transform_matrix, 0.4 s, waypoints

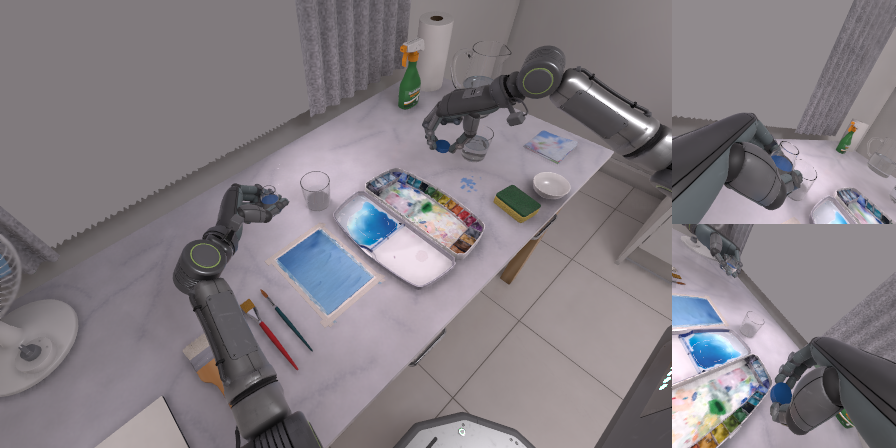R 611 -442 170, 14 2 -99, 90 41 14, 28, tips 18 35 148, 29 79 149, 7 81 148, -12 51 67, -26 49 60. L 755 -46 160, -4 -87 -50, -97 16 -20, 1, tips 30 -40 145, 20 -62 145, 8 -55 72, -12 -51 66, -26 -50 60. Camera 246 181 728, 50 -38 -78, -66 -75 -6
right matrix: -0.409 0.901 0.144 0.611 0.911 0.411 0.017 -0.442 -0.044 0.138 -0.989 0.170; gripper: 0.028; thumb: 0.018 0.035 0.148; index: 0.029 0.079 0.149; middle: 0.007 0.081 0.148; ring: -0.012 0.051 0.067; little: -0.026 0.049 0.060
left matrix: -0.250 -0.968 -0.036 0.755 -0.474 0.155 -0.867 -0.046 0.844 -0.200 -0.498 0.160; gripper: 0.001; thumb: 0.030 -0.040 0.145; index: 0.020 -0.062 0.145; middle: 0.008 -0.055 0.072; ring: -0.012 -0.051 0.066; little: -0.026 -0.050 0.060

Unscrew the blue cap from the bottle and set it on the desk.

right matrix: -0.002 1.000 -0.001 0.570 1.000 0.002 0.000 -0.521 0.000 -0.001 -1.000 0.079; gripper: 0.013; thumb: 0.020 0.056 0.141; index: 0.027 0.068 0.146; middle: 0.007 0.073 0.145; ring: -0.012 0.051 0.066; little: -0.025 0.049 0.061
left matrix: -0.202 -0.979 -0.033 0.746 -0.430 0.119 -0.895 -0.041 0.880 -0.166 -0.445 0.156; gripper: 0.000; thumb: 0.023 -0.069 0.133; index: 0.024 -0.041 0.135; middle: 0.008 -0.054 0.075; ring: -0.012 -0.052 0.066
